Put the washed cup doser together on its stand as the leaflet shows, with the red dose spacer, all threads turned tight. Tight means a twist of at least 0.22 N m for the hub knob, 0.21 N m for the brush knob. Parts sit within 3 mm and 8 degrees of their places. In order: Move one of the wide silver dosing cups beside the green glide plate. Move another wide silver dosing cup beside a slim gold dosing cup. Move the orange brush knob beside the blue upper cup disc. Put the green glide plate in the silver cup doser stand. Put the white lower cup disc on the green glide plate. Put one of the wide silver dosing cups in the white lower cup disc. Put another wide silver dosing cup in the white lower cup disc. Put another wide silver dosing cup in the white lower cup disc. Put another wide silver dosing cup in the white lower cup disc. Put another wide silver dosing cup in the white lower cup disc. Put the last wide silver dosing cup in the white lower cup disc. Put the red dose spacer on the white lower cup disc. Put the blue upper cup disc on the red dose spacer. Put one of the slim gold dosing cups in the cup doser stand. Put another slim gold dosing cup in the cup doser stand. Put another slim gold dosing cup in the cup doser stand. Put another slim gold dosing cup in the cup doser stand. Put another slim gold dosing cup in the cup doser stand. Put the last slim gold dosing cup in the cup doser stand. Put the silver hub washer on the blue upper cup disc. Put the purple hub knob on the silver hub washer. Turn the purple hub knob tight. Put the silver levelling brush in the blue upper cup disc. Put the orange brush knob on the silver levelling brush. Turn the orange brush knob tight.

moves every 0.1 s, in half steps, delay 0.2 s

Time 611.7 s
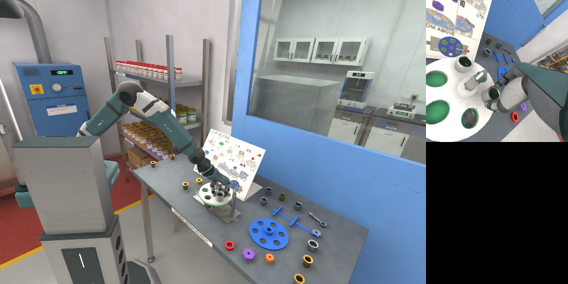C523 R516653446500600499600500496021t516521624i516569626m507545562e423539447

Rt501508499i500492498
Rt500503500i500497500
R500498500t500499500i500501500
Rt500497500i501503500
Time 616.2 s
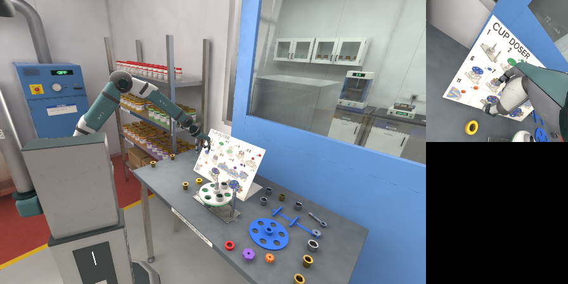C523 R485635533500600500584500555037t516511625i516583626m506544574e402532476

B499500578
B499500574
B499500568
B499500561
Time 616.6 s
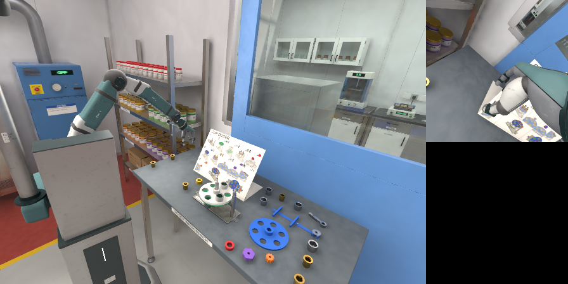C523 R460635558500600500569500572037t516511625i516583626m506544574e392532483

B499501552
R501500498 B499501543
B499501532
B499501520
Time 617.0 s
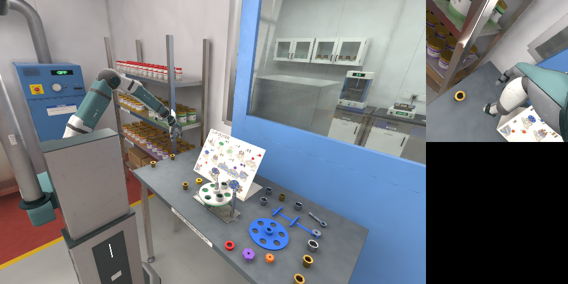C523 R439635571501600500557500582037t516511625i516583626m506544574e384532486

hold
R500500500 B496501501
B490501497
R503498499 B482501498
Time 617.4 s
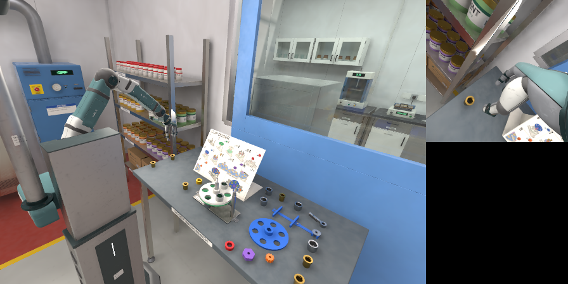C523 R434635573501600500554500584037t516511625i516583626m506544574e382532486

B475501501
B469500503
B463500503
B457500501
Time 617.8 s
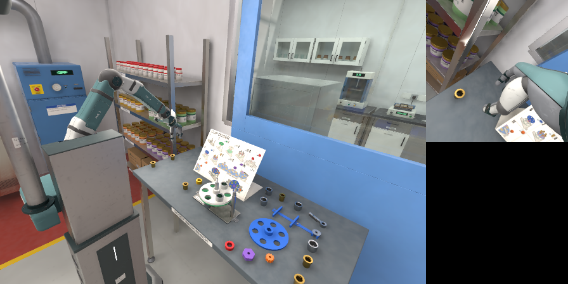C523 R447635565501600500556500583037t516511625i516583626m506544574e392532479

B451499500
B446499499
B441499495
B437499493
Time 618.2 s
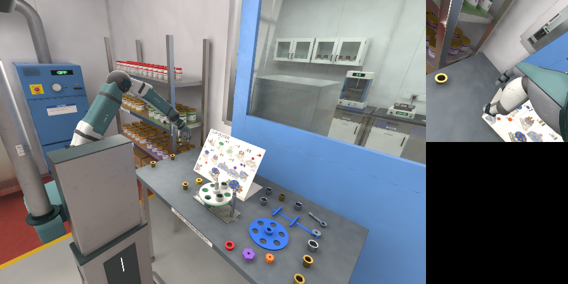C523 R465635550501600500558500582037t516511625i516583626m506544574e408532466

R501500498 B433499492
B430499489
B428499487
B427499486
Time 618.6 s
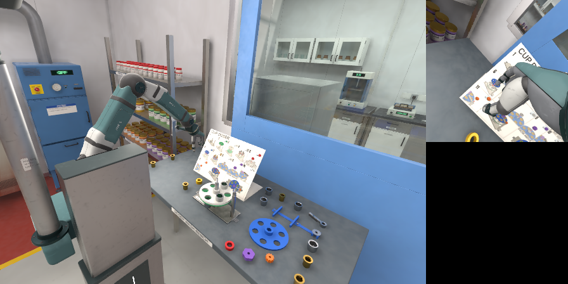C523 R486635532501600499560500580037t516511625i516583626m506544574e424532452

B426500485
B426500483
B426500484
B428500485
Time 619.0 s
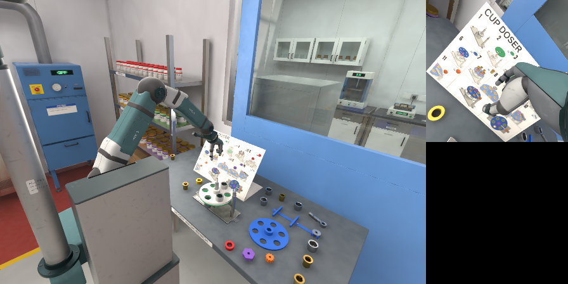C523 R518635504501600499564500577037t516511625i516583626m506544574e455532424

B430500485
B433500485
B436500486
B441500487
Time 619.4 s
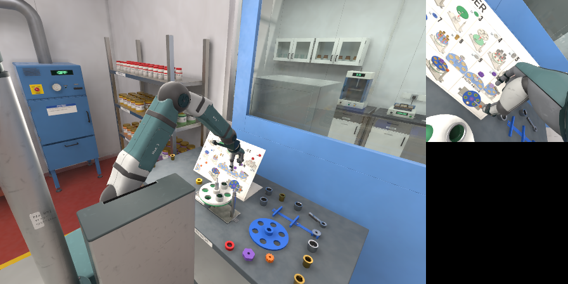C523 R540635482501600500566500575037t516511625i516583626m506544574e472532407

B445500488
B450500488
B455500490
B461500491
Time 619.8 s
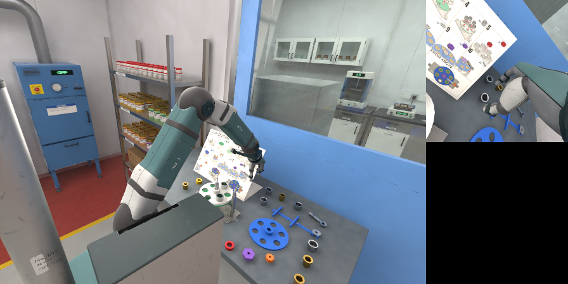C523 R563635458500600500569500572037t516511625i516583626m506544574e495532383

B468500493
B475500494
B482500496
B489500498
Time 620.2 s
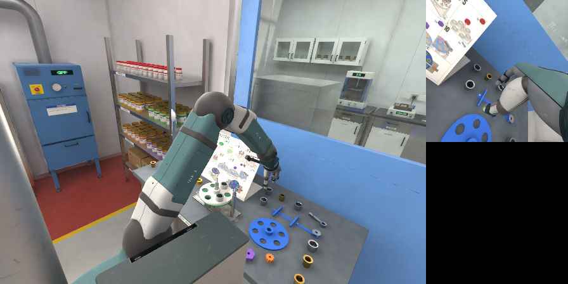C523 R575635445500600500571500571037t516511625i516583626m506544574e505532371

hold
hold
hold
hold
